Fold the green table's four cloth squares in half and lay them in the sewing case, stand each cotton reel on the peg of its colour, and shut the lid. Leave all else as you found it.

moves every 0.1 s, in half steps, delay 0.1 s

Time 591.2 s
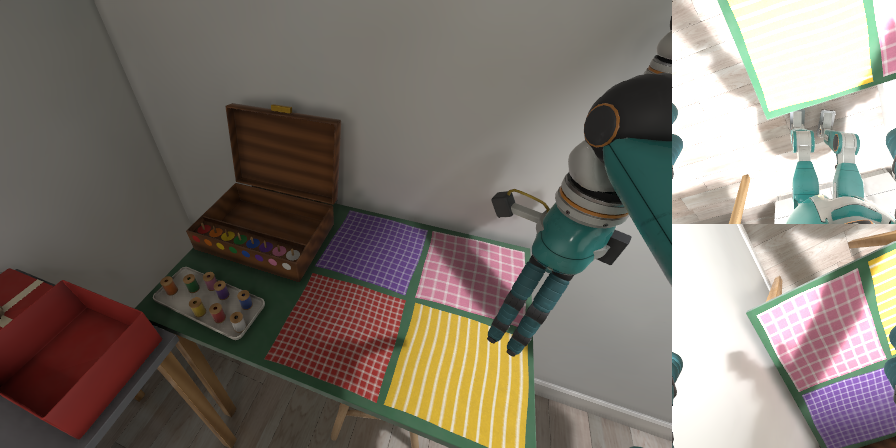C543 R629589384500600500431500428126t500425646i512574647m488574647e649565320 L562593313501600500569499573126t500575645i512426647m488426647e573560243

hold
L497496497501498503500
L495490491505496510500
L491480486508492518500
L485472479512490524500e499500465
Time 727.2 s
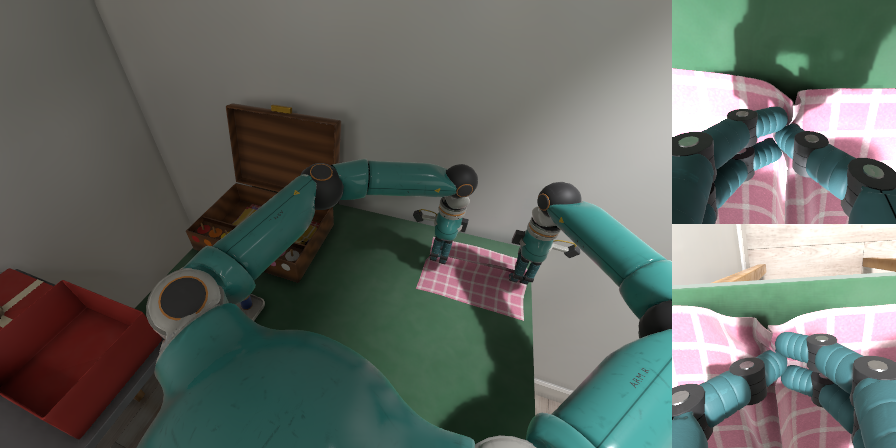C543 R611666380500600500463500407000t500493642i512503644m488505644e615605306 L566667399500600500537500593000t500503645i512494646m488492647e493602388

R503458499 L497462501
R503458499 L497462501
R504458500 L497460501
R503458497 L497460501
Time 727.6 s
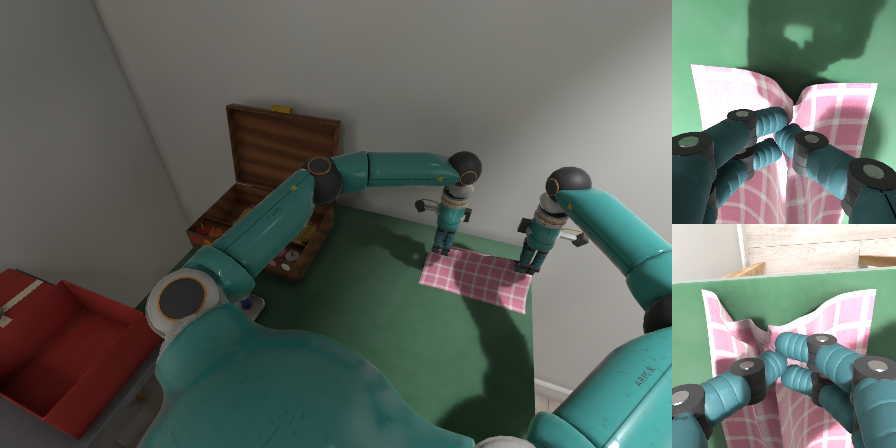C543 R611657381499600500462500407000t500493642i512503644m488505644e614601306 L566659399500600500537500593000t500503645i512494646m488492647e493598387

R502458494 L497462501
R499458491 L494462498
R498458489 L492464493
R498458489 L492464493
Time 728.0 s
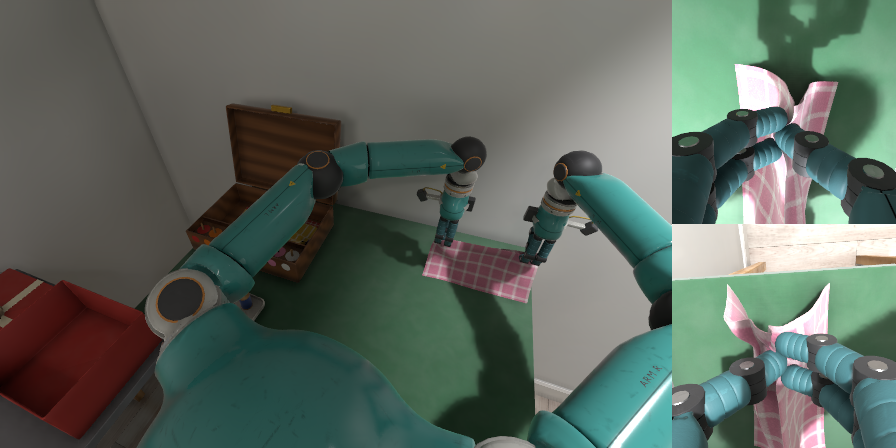C543 R611648380499600500462500407000t500493642i512503644m488505644e614598306 L566650399500600500537500593000t500503645i512494646m488492647e492594386

R498460489 L492462493
R495462485 L493462491
R491466479500502500500 L491464490
R487472473500504500500 L488468487501502503500
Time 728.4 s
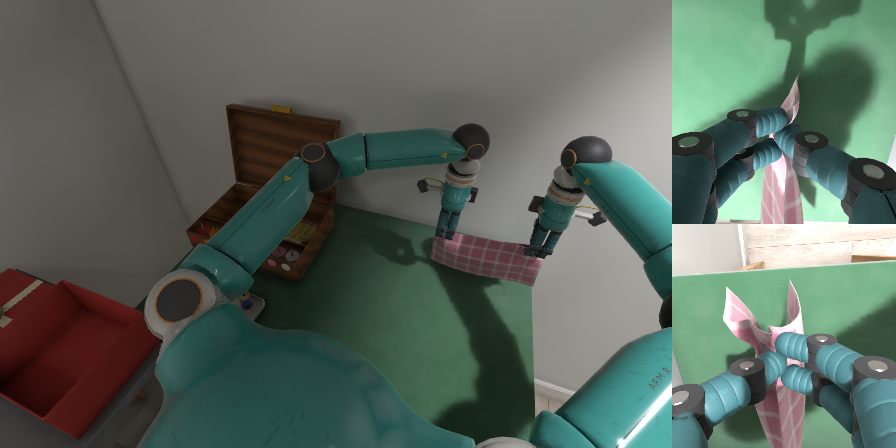C543 R610640377499600500462500408000t500493642i512503644m488505644e614594304 L565642397500600500537500593000t500503645i512494646m488492647e491590386

R486474471499506497500 L484472481501504503500
R484476470499506497500 L482472480500504500500
R481476471500506500500 L480474479500506500500
R482476469500506500500 L480474479500506500500
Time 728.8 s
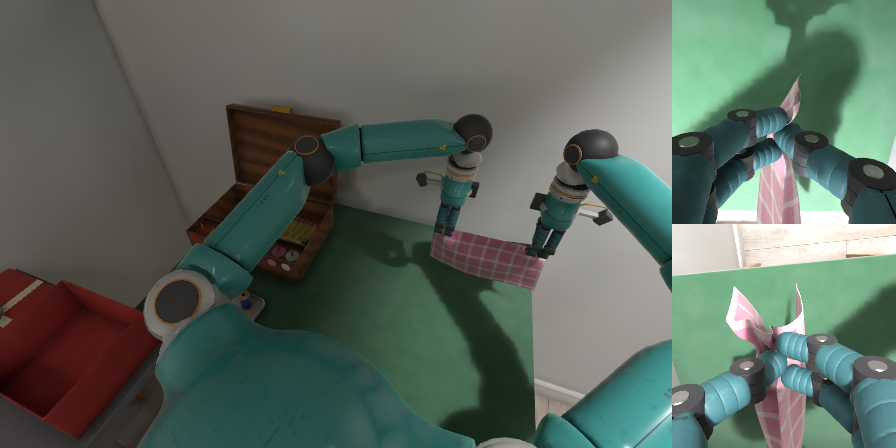C543 R606634372500600500459500409000t500493642i512503644m488505644e616591300 L562636393500600501540499592000t500503645i512494646m488492647e489586386

R482476469500506500500 L481474477500506500500
R482476469500506500500 L481474477500506500500
R482476469500506500500 L479474477500506500500
R482476469500506500500 L478474479502504501500
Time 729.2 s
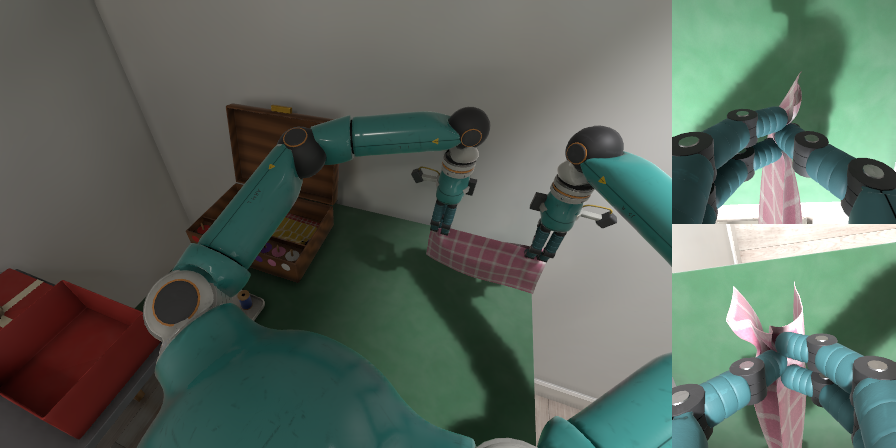C543 R602629366500600501456501410000t500493642i512503644m488505644e617589295 L558631388500600501544499590000t500503645i512494646m488492647e485582387

R484478470500508500500 L480474479502504501500
R482478469e502482477 L481474477499506502500
R484476470500506500500 L481474477499506502500
R486480475498506499500 L483478483500504500500
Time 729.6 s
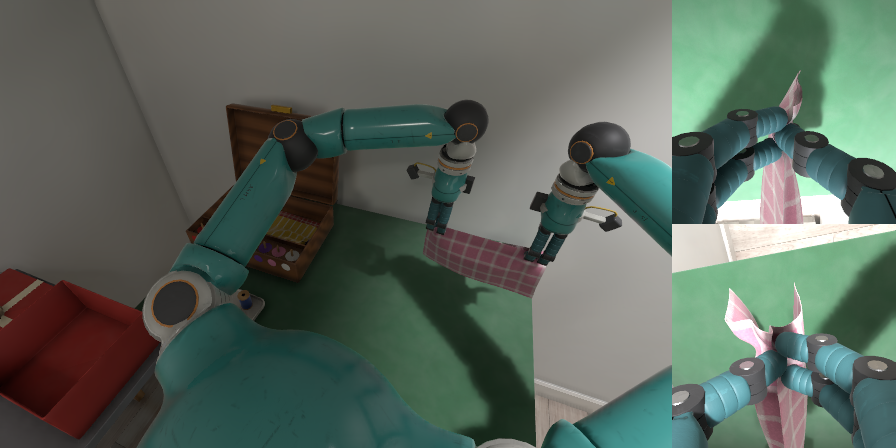C543 R597625360500600502452501412000t500493642i512503644m488505644e618586290 L555625383500600502547498588000t500503645i512494646m488492647e481579388

R492486482 L487484489500504500500
R497494490500502500500
R500498494 L496498499
hold
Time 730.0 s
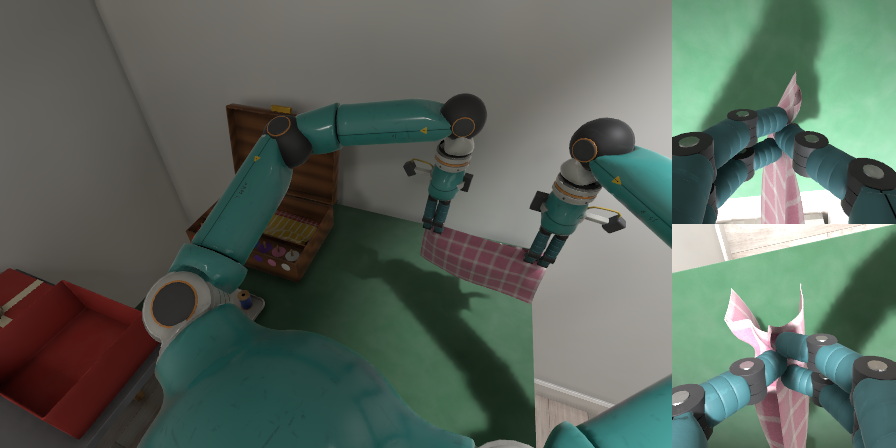C543 R595622356500600502450501413000t500493642i512503644m488505644e618584288 L553622380501600502550498587000t500503645i512494646m488492647e480577388

hold
hold
hold
hold
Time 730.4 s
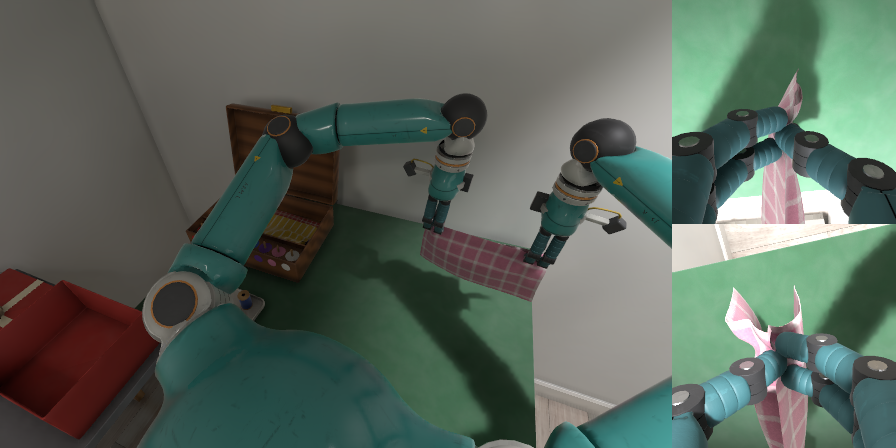C543 R595622356500600502450502413000t500493642i512503644m488505644e618584288 L552622380501600502550498587000t500503645i512494646m488492647e480577388

hold
hold
hold
hold
hold
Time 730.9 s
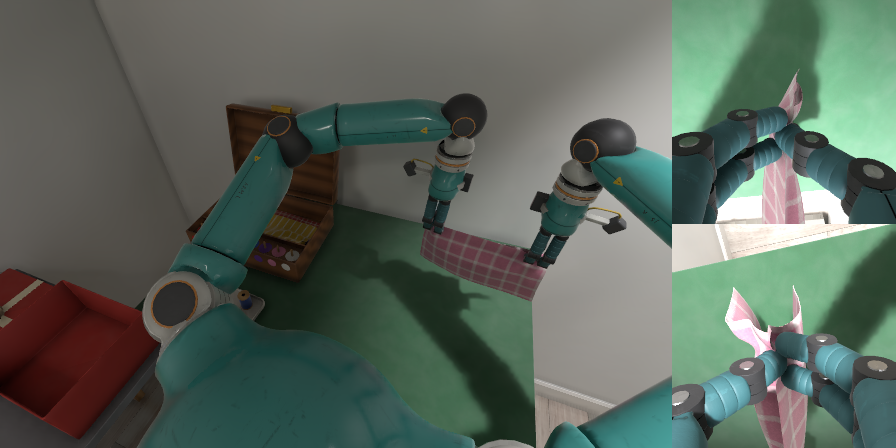C543 R595622356500600502450501413000t500493642i512503644m488505644e618584288 L553622380501600502550498587000t500503645i512494646m488492647e480577388

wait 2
B500501501
B500505507
B499511516
B498519527
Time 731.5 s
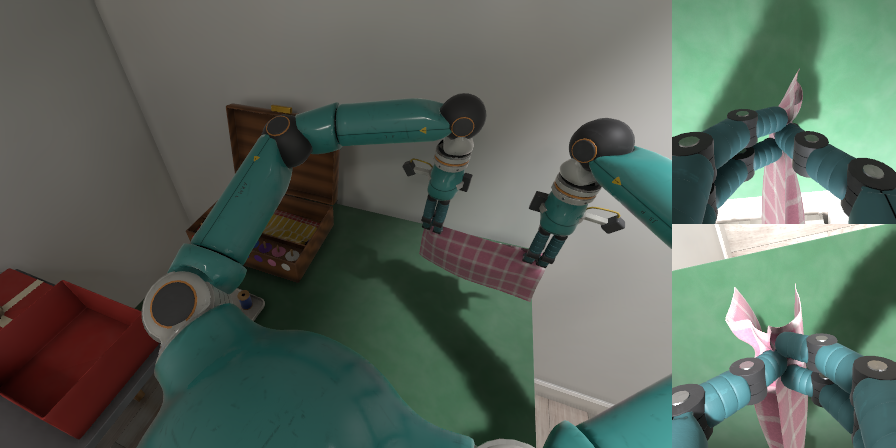C543 R594622357500600502451501413000t500493642i512503644m488505644e617584289 L551622381500600502549498587000t500503645i512494646m488492647e478577388

B498525536
B498530542
B497532546
B497533547
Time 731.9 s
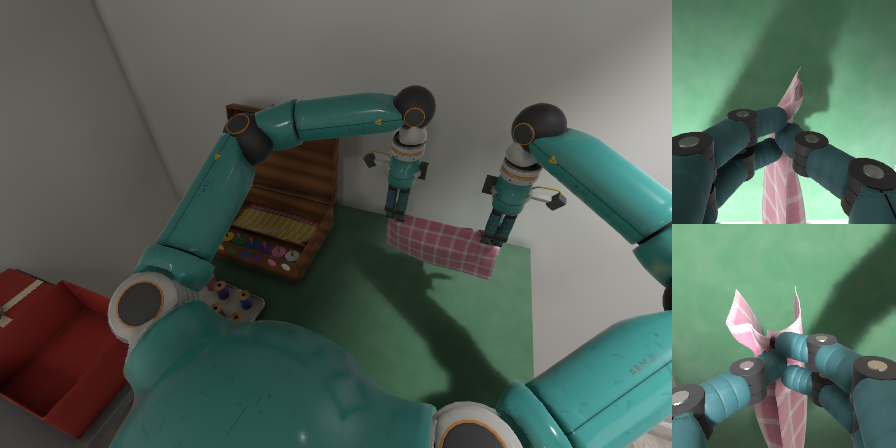C543 R575622372500600502460501409000t500493642i512503644m488505644e606584307 L531622392500600502540498592000t500503645i512494646m488492647e457577391

R503498499 B497531545
B498528540
B498523533
B499516523
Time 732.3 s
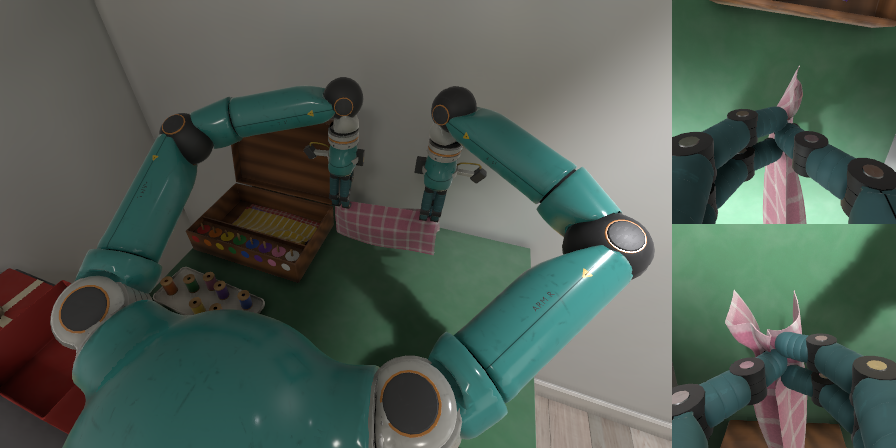C543 R549622389500600501472501404000t500493642i512503644m488505644e588584328 L502622402500600502528498596000t500503645i512494646m488492647e429577392

B499508512
hold
L500500500
hold
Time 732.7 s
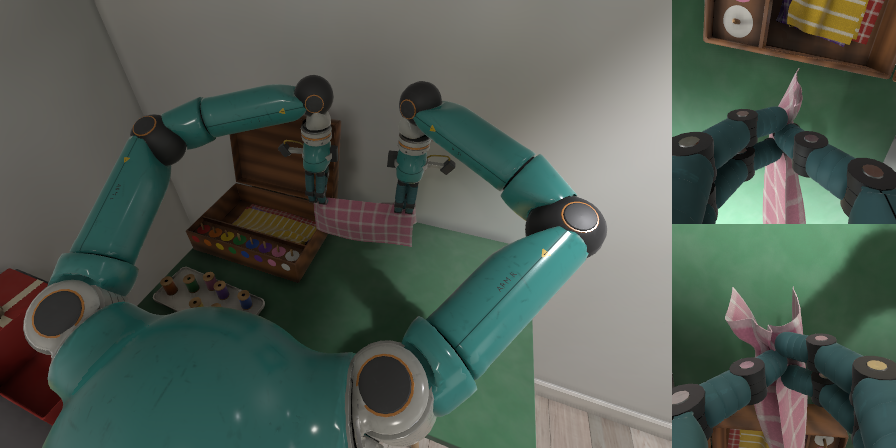C543 R539622394500600502477501403000t500493642i512503644m488505644e581584335 L492622405500600502523498597000t500503645i512494646m488492647e420577391

hold
hold
R500500500500500500500 L500500500500500500500
hold
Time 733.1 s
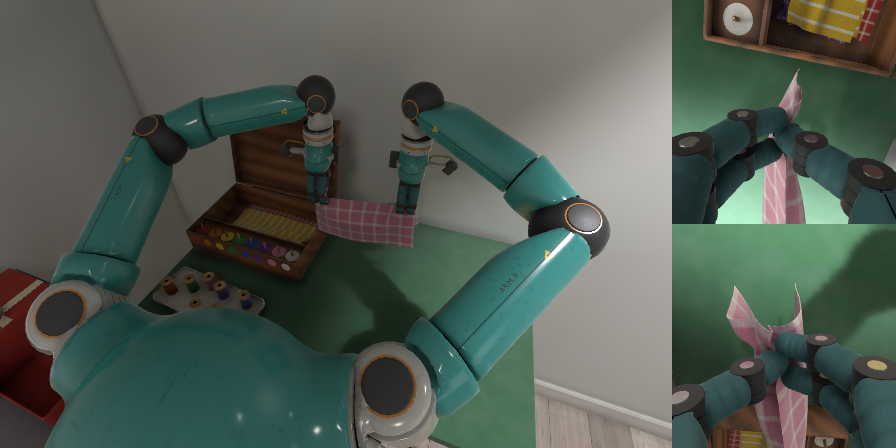C543 R540622394500600502476501403000t500493642i512503644m488505644e581584335 L492622405500600502523498597000t500503645i512494646m488492647e420577391

hold
R492498503500502500500 L489500506500502500500
R479498511500504500500 L477498515500504500500
R462496520501508498500 L461496523500506500500
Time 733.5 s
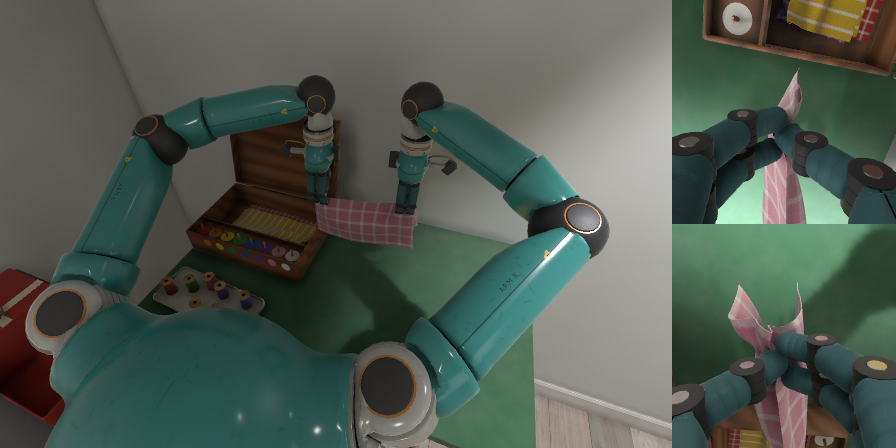C543 R539622394499600502476501403000t500493642i512503644m488505644e581584335 L492622405500600502524498597000t500503645i512494646m488492647e419577392

R449496527501510498500 L448494533500510500500
R439496530500512500500 L442494538500512500500
R439496530498512499500 L440496539500512500500
R439494530501512498500 L440496539500510500500
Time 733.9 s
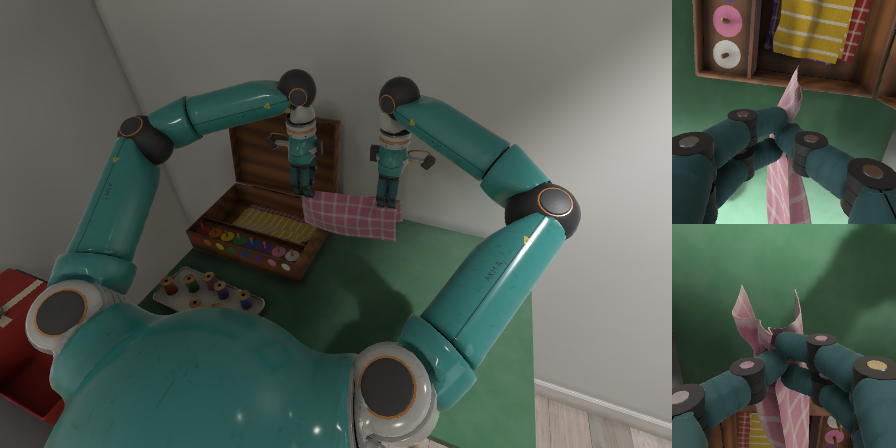C543 R529621399500600502470502405000t500493642i512503644m488505644e574583343 L482621412501600502531498595000t500503645i512494646m488492647e411578393

R436494531501512498500 L440494539500510500500
R436496531500508500500 L440496537499508502500
R439498530 L440498537
R439500530500502500500 L442498539
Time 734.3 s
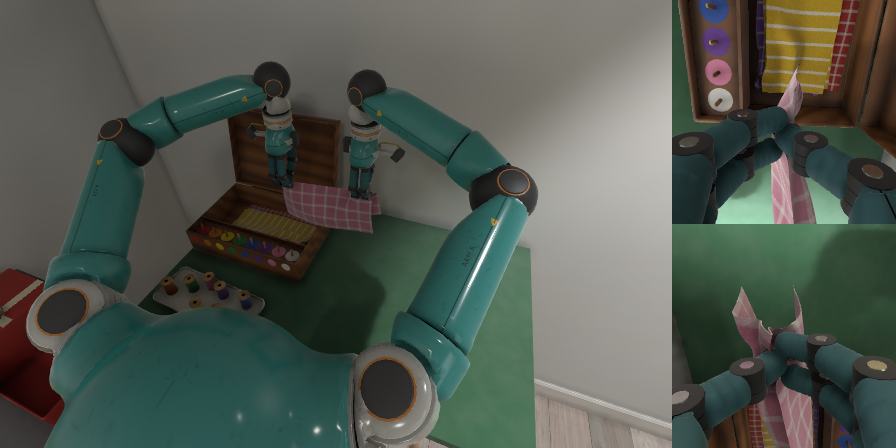C543 R515620406501600501463501407000t500493642i512503644m488505644e563582352 L469620420501600502537498593000t500503645i512494646m488492647e401579394

R439500530 L442498538500500500500
R436500531 L440500537498500499500
R436498531 L440500537
R437498529500500500500 L440498537
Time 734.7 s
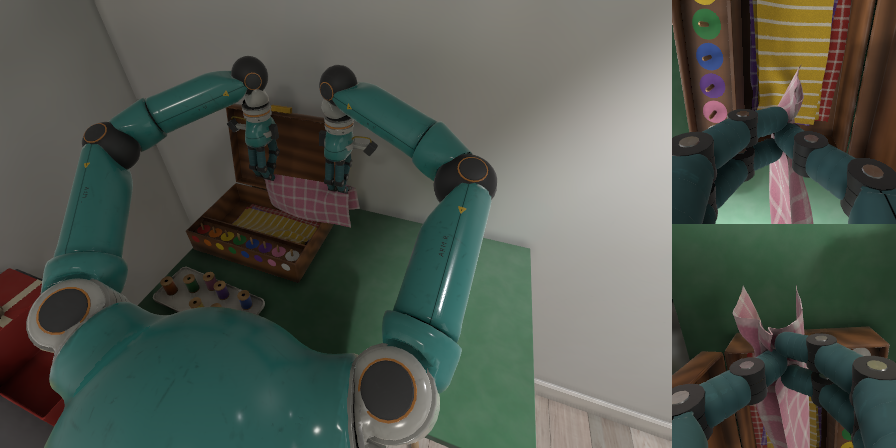C543 R500620414501600501462501407000t500493642i512503644m488505644e546581361 L455620429501600501538499593000t500503645i512494646m488492647e391582393

R439498530 L440498537499500502500
R439500530499500502500 L442500538e477498493
R439500530 L442500538
R439500530500500500500 L443500536
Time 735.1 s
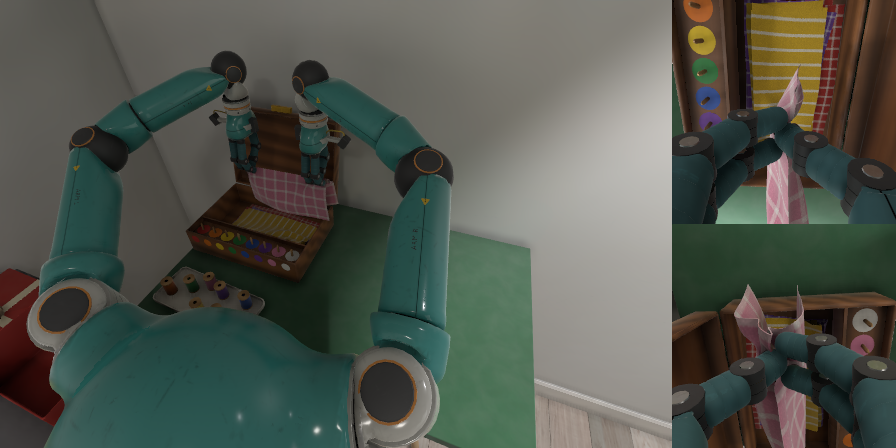C543 R489620420500600500462500407000t500493642i512503644m488505644e535581365 L443620436500600500538500593000t500503645i512494646m488492647e387582393

R438504527 L441504535
R448508523 L450508528
R461510517 L463510518
R479508509 L479508509500500500500
